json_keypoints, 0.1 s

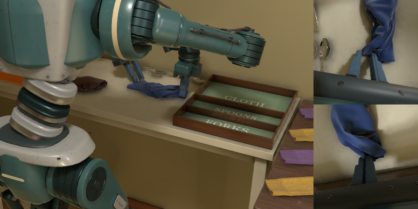R 461 -206 22, 1 10 -100, 100 -6 0, 2. L 510 -19 19, -5 -47 -88, -92 36 -14, 19. Base. Camera -886 -650 719, 82 33 -46, 38 -93 1
{"right": {"points": [460.6, -218.1, 141.7, 450.0, -205.5, 22.3, 472.5, -206.9, 22.3]}, "left": {"points": [516.0, 36.9, 125.2, 492.1, -12.1, 16.6, 527.9, -26.3, 22.1]}, "base": [0.0, 0.0, 0.000]}

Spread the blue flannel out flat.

{"right": {"points": [461.2, -218.4, 141.5, 450.2, -205.7, 22.1, 473.3, -207.1, 22.1]}, "left": {"points": [516.0, 35.5, 122.2, 495.3, -14.8, 14.1, 524.7, -26.5, 18.6]}, "base": [0.0, 0.1, 0.000]}
